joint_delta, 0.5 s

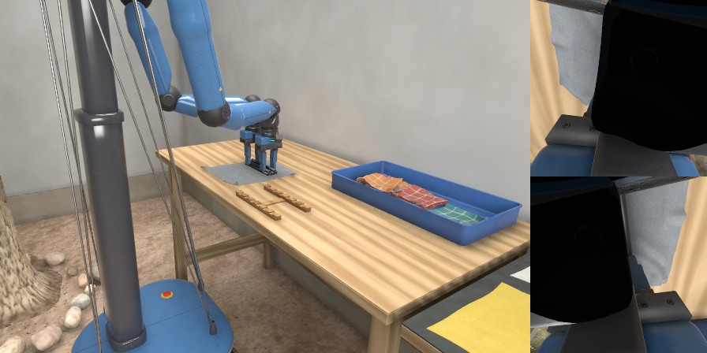R joints -25 11 80 1 -90 -65, 462 -35 28, 0 2 -100, 100 0 0, 36. L joints -20 8 84 1 -91 -70, 461 75 28, 0 -2 -100, -100 0 0, 36. Torso joints 770. Base. Camera -331 -1233 478, 52 79 -32, 84 -54 1

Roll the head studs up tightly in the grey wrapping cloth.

R502505495500500498492 L501507492498499499492 B500500500
